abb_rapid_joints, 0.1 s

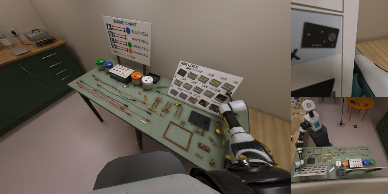R joints 11 47 56 13 -48 86, 403 -721 -5, 32 1 -95, 3 -100 0, 3, tips 18 32 106, 19 57 107, 6 44 74, -10 40 65, -21 39 59. Torso joints 409. Base. Head -9 49. Camera 71 -18 659, 65 -10 -76, -15 -99 0
MoveAbsJ [10.9,46.7,55.5,12.7,-48.1,86.3], vmax, fine, tool0;
g_MoveTo 2.9;
Set_thumb [17.9,32.3,105.7];
Set_index [18.6,56.8,107.2];
Set_middle [6.2,43.6,73.8];
Set_ring [-9.8,40.2,65.4];
Set_little [-21.5,39.1,59.1];
Set_torso [409.4];
Set_base [0.0,0.0,0.0];
Set_head [-8.7,48.7];

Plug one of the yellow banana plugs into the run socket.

MoveAbsJ [10.9,46.6,55.5,12.7,-48.0,86.3], vmax, fine, tool0;
g_MoveTo 0.0;
Set_thumb [18.9,45.3,99.7];
Set_index [21.4,45.4,99.2];
Set_middle [6.2,43.6,71.3];
Set_ring [-9.8,40.2,62.7];
Set_little [-20.5,40.1,56.1];
